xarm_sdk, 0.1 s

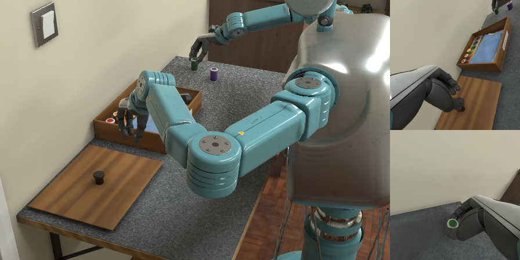R 625 -451 43, 37 37 -85, 71 -70 0, 23, tips 15 28 126, 21 66 126, 4 66 127. L 513 264 153, 10 0 -99, -85 51 -9, 18, tips 15 -31 124, 21 -64 125, 4 -64 125. Base. Camera -25 1221 845, 31 -79 -53, -93 -37 1
right.set_servo_cartesian([624.8, -450.6, 43.0, 179.9, -31.3, 45.2])
right.set_gripper_position(204)
right.move_thumb(15.1, 28.1, 125.6)
right.move_index(21.4, 66.2, 125.7)
right.move_middle(3.7, 66.2, 126.6)
left.set_servo_cartesian([512.7, 263.9, 153.1, -174.9, 3.1, -120.8])
left.set_gripper_position(161)
left.move_thumb(15.2, -30.6, 124.1)
left.move_index(21.2, -63.8, 125.4)
left.move_middle(4.0, -63.7, 125.3)
base.move(0.0, 0.0, 0.0)

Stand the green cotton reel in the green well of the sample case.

right.set_servo_cartesian([624.7, -450.5, 42.7, 180.0, -31.3, 45.2])
right.set_gripper_position(77)
right.move_thumb(15.1, 34.4, 123.5)
right.move_index(20.9, 64.1, 125.2)
right.move_middle(3.7, 62.7, 125.0)
left.set_servo_cartesian([512.8, 263.8, 153.1, -174.9, 3.1, -120.8])
left.set_gripper_position(165)
left.move_thumb(15.3, -29.8, 124.3)
left.move_index(21.1, -64.1, 125.9)
base.move(0.0, -0.2, 0.0)
